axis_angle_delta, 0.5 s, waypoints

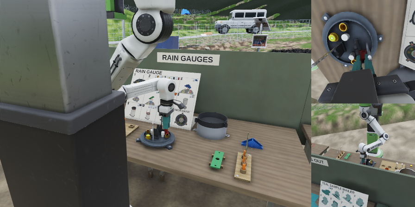R 629 46 66, 0 0 -100, 100 -6 0, 13. Base. Camera -340 -272 548, 88 35 -33, 36 -93 0

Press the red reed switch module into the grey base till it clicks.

position: 0.1 0.0 -0.5; rotation: 0.88 0.09 -0.46 0.1; gripper: 0.0
